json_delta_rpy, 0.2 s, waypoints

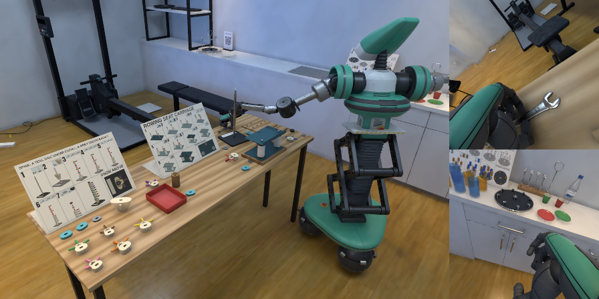R 546 -363 169, 27 22 -94, 64 -77 1, 34, tips 16 13 110, 15 80 110, 6 44 74, -10 40 66, -21 39 60. L 319 806 -3, -1 0 -100, -61 -79 1, 3, tips 18 -33 107, 19 -58 108, 6 -43 74, -10 -40 66, -21 -39 59. Base. Camera -1630 825 940, 87 0 -49, 0 -100 1

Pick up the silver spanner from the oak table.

{"right": {"position": {"x": 0.3, "y": -0.3, "z": -0.4}, "grip": 0.36, "thumb": {"thumb_x": 0.0, "thumb_y": 0.1, "thumb_z": 0.0}, "index": {"index_x": -0.1, "index_y": -0.1, "index_z": -0.1}, "middle": {"middle_x": 0.2, "middle_y": -0.1, "middle_z": 0.4}, "ring": {"ring_x": -0.1, "ring_y": 0.1, "ring_z": -0.7}, "little": {"little_x": -0.4, "little_y": -0.1, "little_z": -0.6}}, "left": {"position": {"x": -0.3, "y": -0.4, "z": -0.1}, "rotation": {"roll": 0.0, "pitch": 0.0, "yaw": 0.5}, "grip": 0.00, "thumb": {"thumb_x": 0.0, "thumb_y": -3.0, "thumb_z": -2.0}, "index": {"index_x": 0.0, "index_y": 3.0, "index_z": -2.0}, "middle": {"middle_x": 0.2, "middle_y": 0.0, "middle_z": -4.1}, "ring": {"ring_x": 0.0, "ring_y": 0.0, "ring_z": -4.1}, "little": {"little_x": 0.0, "little_y": 0.0, "little_z": -3.0}}, "base": {"forward": -0.4, "left": 0.3, "turn_left": 0.0}}
